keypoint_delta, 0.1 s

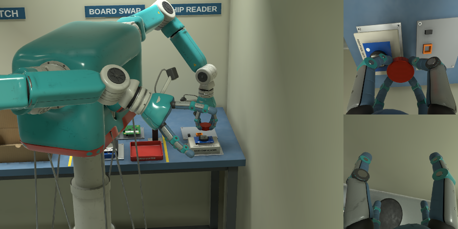R 50 519 1168, 87 50 -2, -21 32 -92, 126, tips 0 -73 123, 72 0 123, 0 72 123, -72 0 123. L 128 910 2097, 0 100 0, -71 0 71, 45, tips 0 29 123, 29 0 123, 0 -30 123, -29 0 123. Base. Camera 993, 0 38 92, 100 1 0

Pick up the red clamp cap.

R500500500m500500500 L493504464517500493485499504t500489496i483500494m500516495r517500494 B500500500
